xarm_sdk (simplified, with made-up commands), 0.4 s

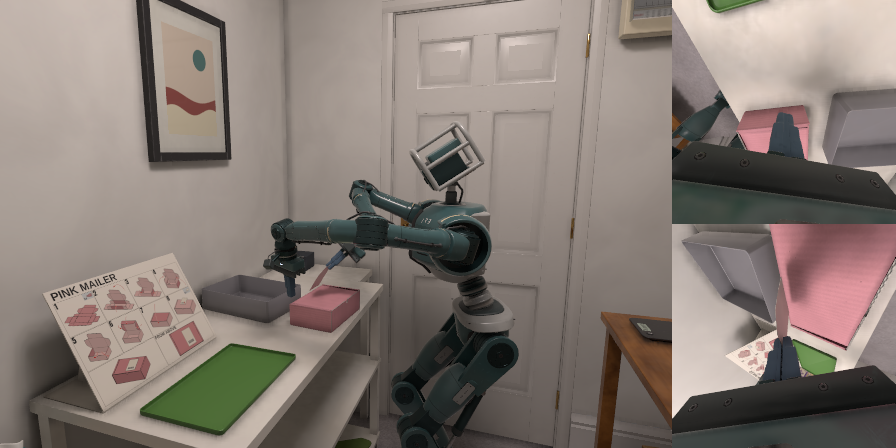R 442 14 187, 74 20 -64, -67 28 -68, 0. L 557 173 142, -6 -16 -98, 73 -68 7, 0. Base. Camera 369 1450 574, 3 -99 -17, -100 -3 -1
right.set_servo_cartesian([442.0, 13.8, 187.1, -133.3, 20.1, -92.8])
right.set_gripper_position(1)
left.set_servo_cartesian([557.3, 173.3, 142.5, 176.0, 9.3, 46.3])
left.set_gripper_position(0)
base.move(0.0, 0.0, 0.0)

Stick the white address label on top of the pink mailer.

right.set_servo_cartesian([442.1, 13.5, 168.2, -133.3, 20.1, -93.4])
left.set_servo_cartesian([548.9, 139.4, 140.0, 177.7, 7.6, 52.0])
left.set_gripper_position(2)
base.move(0.1, 0.2, 0.0)
